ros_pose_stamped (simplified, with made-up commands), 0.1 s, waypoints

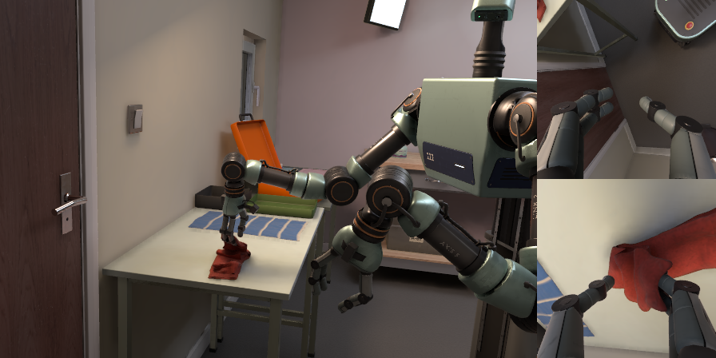R 569 -402 72, -8 -22 -97, 60 77 -23, 33, tips 0 -25 145, 12 25 147, -12 24 147. L 447 233 166, 24 -33 -91, -65 65 -40, 36, tips 0 27 145, 12 -26 146, -12 -26 147. Base. Camera 706 1040 538, -15 -97 -19, -99 15 5
right_pose: {position: {x: 0.5688, y: -0.4016, z: 0.0718}, orientation: {x: -0.320, y: -0.940, z: 0.120, w: 0.003}}
right_gripper: {position: 0.0327}
right_thumb: {thumb_x: 0.0000, thumb_y: -0.0252, thumb_z: 0.1453}
right_index: {index_x: 0.0115, index_y: 0.0247, index_z: 0.1468}
right_middle: {middle_x: -0.0115, middle_y: 0.0244, middle_z: 0.1466}
left_pose: {position: {x: 0.4469, y: 0.2329, z: 0.1657}, orientation: {x: -0.369, y: 0.906, z: -0.202, w: 0.051}}
left_gripper: {position: 0.0362}
left_thumb: {thumb_x: 0.0000, thumb_y: 0.0271, thumb_z: 0.1453}
left_index: {index_x: 0.0115, index_y: -0.0263, index_z: 0.1464}
left_middle: {middle_x: -0.0115, middle_y: -0.0262, middle_z: 0.1471}
base: {forward: 0.0000, left: 0.0000, turn_left: 0.000}

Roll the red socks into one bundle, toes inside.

right_pose: {position: {x: 0.5398, y: -0.4304, z: 0.0745}, orientation: {x: -0.405, y: -0.914, z: -0.013, w: -0.008}}
right_gripper: {position: 0.0309}
right_thumb: {thumb_x: 0.0000, thumb_y: -0.0242, thumb_z: 0.1453}
right_index: {index_x: 0.0115, index_y: 0.0228, index_z: 0.1469}
right_middle: {middle_x: -0.0115, middle_y: 0.0237, middle_z: 0.1464}
left_pose: {position: {x: 0.4464, y: 0.2328, z: 0.1659}, orientation: {x: -0.372, y: 0.905, z: -0.200, w: 0.052}}
left_gripper: {position: 0.0364}
left_thumb: {thumb_x: 0.0000, thumb_y: 0.0282, thumb_z: 0.1454}
left_index: {index_x: 0.0115, index_y: -0.0264, index_z: 0.1464}
left_middle: {middle_x: -0.0115, middle_y: -0.0258, middle_z: 0.1470}
base: {forward: 0.0000, left: -0.0004, turn_left: 0.000}
